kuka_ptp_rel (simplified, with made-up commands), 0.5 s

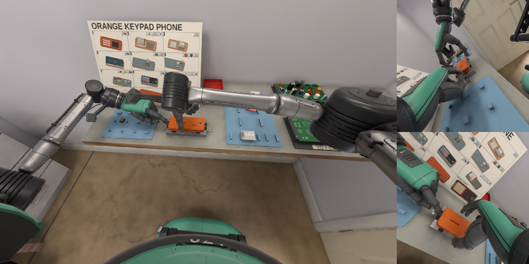R joints 82 12 -86 102 -141 92 -93, 464 94 54, 0 0 -100, 100 2 0, 68, tips 15 5 124, 24 88 126, 6 88 125, -10 40 67, -21 39 60. L joints 34 44 -22 80 110 -84 -83, 484 211 -1, 1 -43 -90, 1 90 -43, 0, tips 33 -78 94, 29 -104 123, 6 -40 64, -10 -38 59, -22 -37 55. Torso joints 242. Base. Head 5 46. Camera 132 9 431, 59 6 -80, 8 -100 -1

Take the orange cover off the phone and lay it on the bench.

R: PTP_REL {A1 -0.52, A2 0.17, A3 -0.87, A4 -1.10, A5 -0.73, A6 -1.76, A7 -0.62}
R: GRIP(68.1)
L: PTP_REL {A1 0.01, A2 -0.01, A3 -0.02, A4 0.06, A5 -0.03, A6 0.03, A7 0.06}
L: SET_index({index_x -0.9, index_y -3.4, index_z -1.3})
